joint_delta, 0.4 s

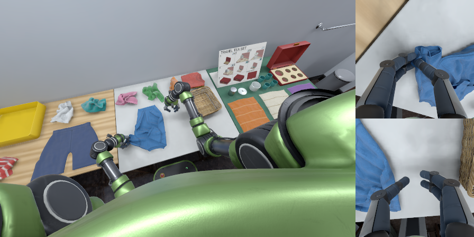R joints -7 12 93 39 -95 106, 534 -97 880, 0 0 -100, -4 -100 0, 21, tips 0 -20 146, 12 19 146, -12 19 147. L joints 27 -16 107 49 -78 100, 405 272 805, 13 -11 -98, 67 -72 17, 0, tips 0 5 146, 12 -5 147, -12 -7 148. Torso joints 673. Base. Camera 92 -16 1658, 42 -12 -90, -27 -96 0

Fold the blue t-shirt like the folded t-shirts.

R499500500499501501501t500500500i500500501m500500500 L482503535480467523500t500469480i500522487m500526486
